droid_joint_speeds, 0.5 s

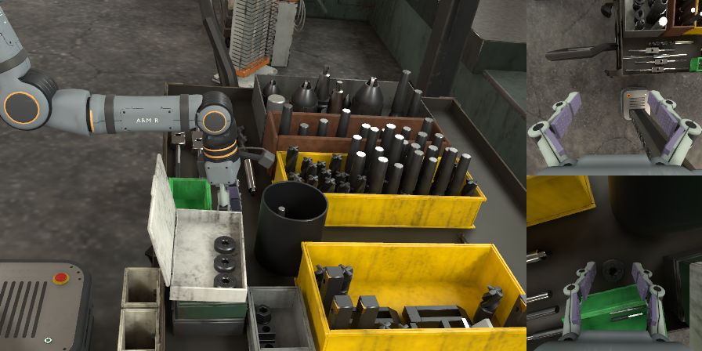R joints 19 9 76 5 -82 -166, 570 -293 31, 22 -7 -97, -27 -96 1, 62. L joints 19 114 124 113 -76 -149, 419 334 460, 30 -5 -95, -2 -100 4, 106. Torso joints 793. Camera 424 -1257 793, 17 81 -56, 99 -12 12

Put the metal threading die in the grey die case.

[0.00, 0.00, -0.03, 0.01, 0.03, 0.00, 0.41, 0.00, 0.00, 0.00, 0.00, 0.00, 0.00, 0.00, 0.000]
